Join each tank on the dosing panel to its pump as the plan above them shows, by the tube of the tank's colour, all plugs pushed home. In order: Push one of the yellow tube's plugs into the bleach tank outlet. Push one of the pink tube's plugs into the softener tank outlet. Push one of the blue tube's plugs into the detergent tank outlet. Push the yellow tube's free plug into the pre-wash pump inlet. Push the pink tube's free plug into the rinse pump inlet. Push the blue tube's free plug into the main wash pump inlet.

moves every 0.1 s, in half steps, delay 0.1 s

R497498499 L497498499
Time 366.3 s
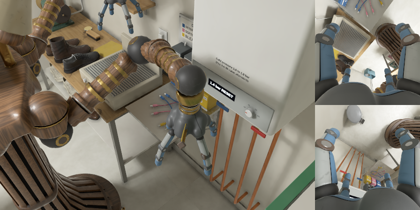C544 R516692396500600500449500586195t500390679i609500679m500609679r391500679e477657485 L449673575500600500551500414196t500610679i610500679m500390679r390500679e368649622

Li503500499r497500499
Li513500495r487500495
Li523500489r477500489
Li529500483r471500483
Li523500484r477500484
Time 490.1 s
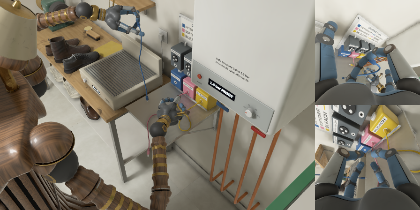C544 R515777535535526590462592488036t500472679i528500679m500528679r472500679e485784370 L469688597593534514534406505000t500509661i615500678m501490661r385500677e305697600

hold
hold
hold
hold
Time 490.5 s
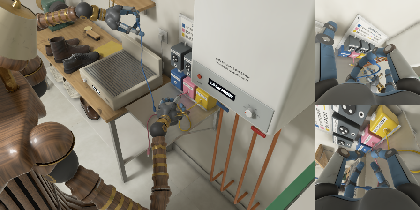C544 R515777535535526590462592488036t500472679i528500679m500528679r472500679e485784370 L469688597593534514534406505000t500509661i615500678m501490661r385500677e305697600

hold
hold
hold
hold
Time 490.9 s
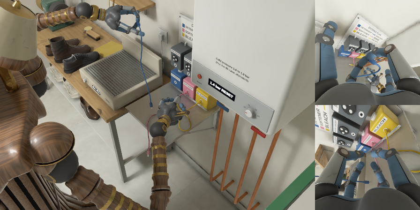C544 R515777535535526590462592488036t500472679i528500679m500528679r472500679e485784370 L469688597593534514534406505000t500509661i615500677m501490661r385500677e305697600

hold
hold
hold
hold
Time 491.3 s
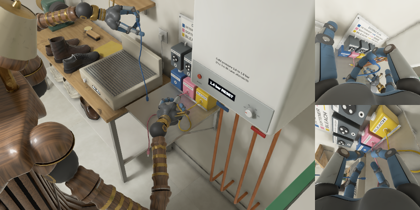C544 R515777535535526590462592488036t500472679i528500679m500528679r472500679e485784370 L469688597593534514534406505000t500509661i615500677m501490661r385500677e305697600

hold
hold
hold
hold
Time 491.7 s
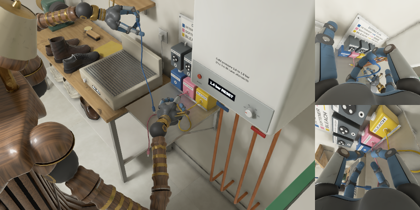C544 R515777535535526590462592488036t500472679i528500679m500528679r472500679e485784370 L469688597593534514534406505000t500509661i615500678m501490661r385500677e305697600

hold
hold
hold
hold
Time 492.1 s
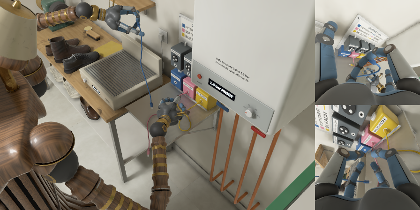C544 R515777535535526590462592488036t500472679i528500679m500528679r472500679e485784370 L469688597593534514534406505000t500509661i615500678m501490661r385500677e305697600

hold
hold
hold
hold
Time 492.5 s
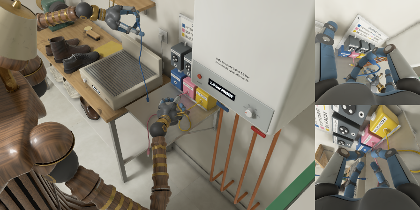C544 R515777535535526590462592488036t500472679i528500679m500528679r472500679e485784370 L469688597593534514534406505000t500509661i615500677m501490661r385500677e305697600

hold
hold
hold
hold
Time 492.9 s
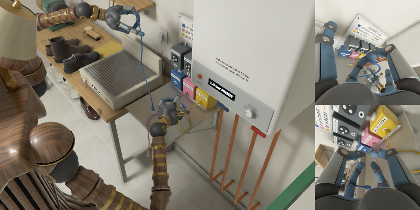C544 R515777535535526590462592488036t500472679i528500679m500528679r472500679e485784370 L469688597593534514534406505000t500509661i615500677m501490661r385500677e305697600

hold
hold
hold
hold
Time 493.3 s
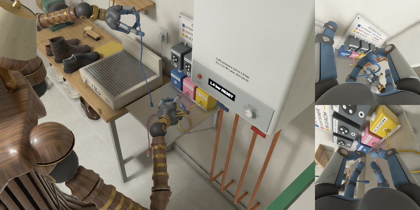C544 R515777535535526590462592488036t500472679i528500679m500528679r472500679e485784370 L469688597593534514534406505000t500509661i615500677m501490661r385500677e305697600

hold
hold
hold
hold
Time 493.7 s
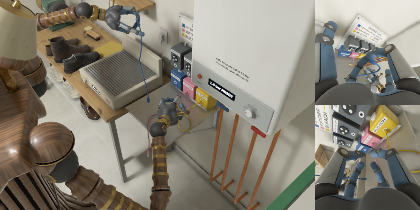C544 R515777535535526590462592488036t500472679i528500679m500528679r472500679e485784370 L469688597593534514534406505000t500509661i615500678m501490661r385500677e305697600

hold
hold
hold
Lm499531466
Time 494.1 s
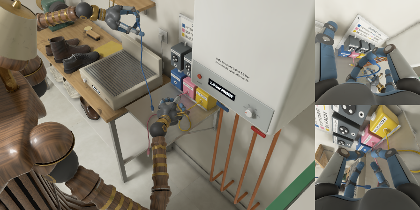C544 R515777535535526590462592488036t500472679i528500679m500528679r472500679e485784370 L469688597593534514534406505000t500509661i615500677m501490661r385500677e305697600

hold
hold
hold
hold
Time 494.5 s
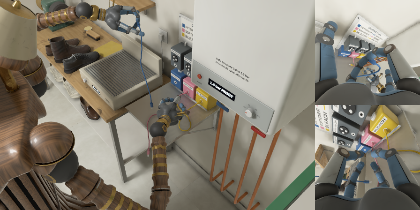C544 R515777535535526590462592488036t500472679i528500679m500528679r472500679e485784370 L469688597593534514534406505000t500509661i615500678m501490661r385500677e305697600

hold
hold
hold
hold
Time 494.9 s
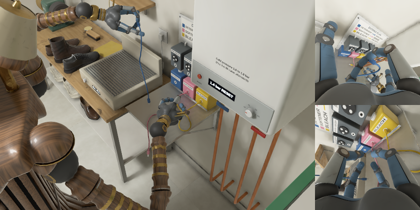C544 R515777535535526590462592488036t500472679i528500679m500528679r472500679e485784370 L469688597593534514534406505000t500509661i615500677m501490661r385500677e305697600

hold
hold
hold
hold
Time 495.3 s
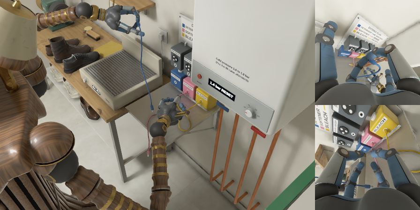C544 R515777535535526590462592488036t500472679i528500679m500528679r472500679e485784370 L469688597593534514534406505000t500509661i615500677m501490661r385500677e305697600

hold
hold
hold
hold
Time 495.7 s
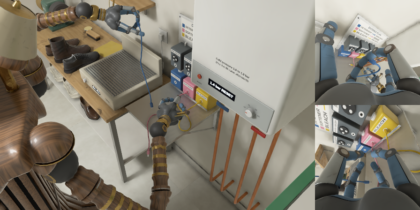C544 R515777535535526590462592488036t500472679i528500679m500528679r472500679e485784370 L469688597593534514534406505000t500509661i615500677m501490661r385500677e305697600

hold
hold
hold
hold
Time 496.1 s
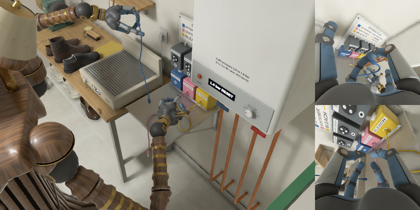C544 R515777535535526590462592488036t500472679i528500679m500528679r472500679e485784370 L469688597593534514534406505000t500509661i615500677m501490661r385500677e305697600

hold
hold
hold
hold
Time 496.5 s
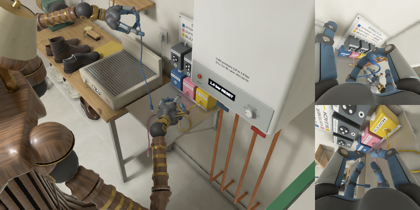C544 R515777535535526590462592488036t500472679i528500679m500528679r472500679e485784370 L469688597593534514534406505000t500509661i615500677m501490661r385500677e305697600

hold
hold
hold
hold
